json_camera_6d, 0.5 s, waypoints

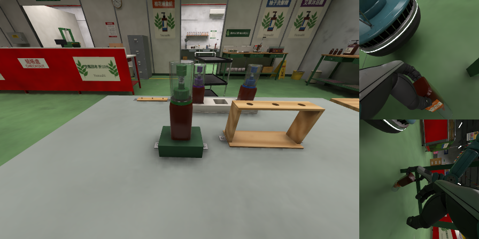R -5 562 563, -25 34 91, -96 4 -28, 52, tips 15 13 125, 24 80 126, 6 80 126. L -230 675 575, -25 61 75, -36 -78 51, 50, tips 16 -12 124, 24 -77 125, 7 -77 125. Base. Head 15 32. Camera 1068, 0 -85 -53
{"right": {"position": [-0.005, 0.562, 0.563], "rotation": [0.134, 0.940, -0.314, -0.959, 0.043, -0.280], "gripper": 0.052, "thumb": [0.015, 0.013, 0.125], "index": [0.024, 0.080, 0.126], "middle": [0.006, 0.080, 0.126]}, "left": {"position": [-0.230, 0.675, 0.575], "rotation": [-0.901, 0.143, -0.411, -0.358, -0.779, 0.514], "gripper": 0.050, "thumb": [0.016, -0.012, 0.124], "index": [0.024, -0.077, 0.125], "middle": [0.007, -0.077, 0.125]}, "base": [0.000, 0.000, 0.000], "head": [0.263, 0.559]}

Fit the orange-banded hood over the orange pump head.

{"right": {"position": [-0.005, 0.563, 0.563], "rotation": [0.134, 0.940, -0.314, -0.959, 0.043, -0.280], "gripper": 0.052, "thumb": [0.015, 0.013, 0.125], "index": [0.024, 0.081, 0.126], "middle": [0.006, 0.080, 0.126]}, "left": {"position": [-0.227, 0.683, 0.551], "rotation": [-0.903, 0.129, -0.409, -0.368, -0.723, 0.585], "gripper": 0.035, "thumb": [0.018, -0.047, 0.116], "index": [0.022, -0.059, 0.122], "middle": [0.007, -0.060, 0.119]}, "base": [0.000, 0.000, 0.000], "head": [0.263, 0.561]}
